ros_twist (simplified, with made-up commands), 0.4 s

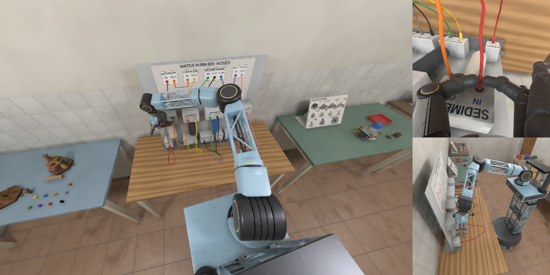R 810 282 1148, 24 -14 -96, 7 99 -13, 7, tips 0 -18 158, 30 108 170, 0 12 160, -30 94 176. Base. Head -16 50. Camera 14 182 1894, 62 -18 -77, -28 -96 0

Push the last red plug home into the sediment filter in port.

twist: {linear: {x: -0.017, y: 0.003, z: -0.004}, angular: {x: 0.00, y: 0.00, z: 0.00}}
gripper: {position: 0.011}
thumb: {thumb_x: 0.000, thumb_y: -0.019, thumb_z: 0.005}
index: {index_x: 0.000, index_y: 0.000, index_z: 0.000}
middle: {middle_x: 0.000, middle_y: 0.026, middle_z: 0.011}
ring: {ring_x: 0.000, ring_y: 0.000, ring_z: 0.000}
cmd_vel: {linear: {x: 0.000, y: 0.000}, angular: {z: 0.000}}
head: {pan: 0.00, tilt: 0.00}
